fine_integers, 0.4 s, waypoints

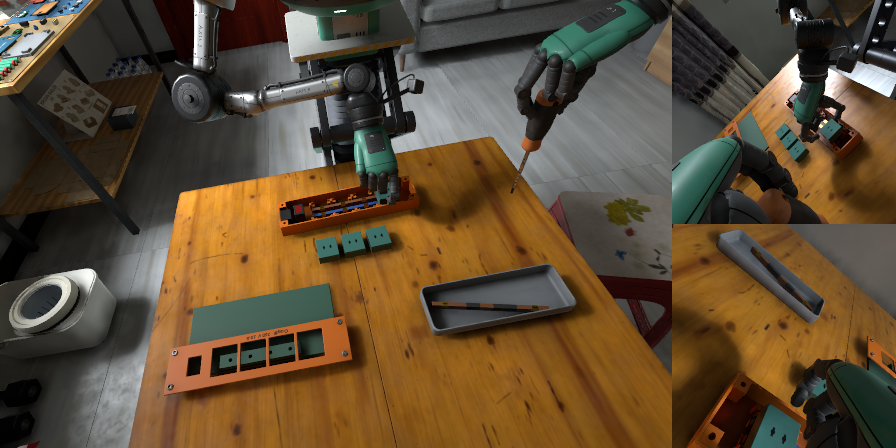R 353 7 719, -2 2 -100, 100 5 -2, 37, tips 15 12 110, 15 82 108, 6 45 63, -10 42 56, -22 42 50. L 440 224 928, 4 -4 -100, 12 99 -3, 24, tips 14 -27 124, 23 -65 125, 6 -67 126, -10 -43 56, -21 -38 54. Base. Camera 856 -111 1237, -64 1 -77, 13 99 -10
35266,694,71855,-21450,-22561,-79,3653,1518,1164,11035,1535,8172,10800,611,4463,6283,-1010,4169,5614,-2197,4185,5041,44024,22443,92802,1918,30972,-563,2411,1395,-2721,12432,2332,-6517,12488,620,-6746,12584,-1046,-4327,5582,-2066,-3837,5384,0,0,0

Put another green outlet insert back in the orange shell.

41216,-1462,73579,-21596,-22713,-22,3320,1518,1364,10835,1535,7972,10900,610,4411,7144,-1001,3998,6145,-2119,3894,5670,44005,22446,92860,1918,30964,-562,940,1687,-5439,11514,2160,-5357,12090,568,-5224,11985,-1065,-4341,5547,-1984,-3843,5397,-5,0,0
